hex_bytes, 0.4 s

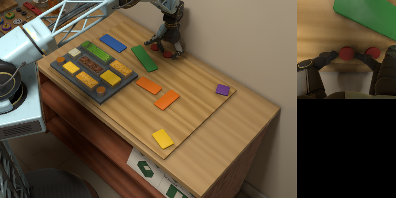R 119 1216 1373, -2 100 2, -73 -3 68, 50, tips 0 -39 166, 30 121 160, 0 34 167, -30 123 158. Base. Camera 1243, 1 75 66, 100 -2 0

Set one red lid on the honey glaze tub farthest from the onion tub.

800800800800800800C7C80083B7CC8007EB8198007D07DF8007F2811800800800
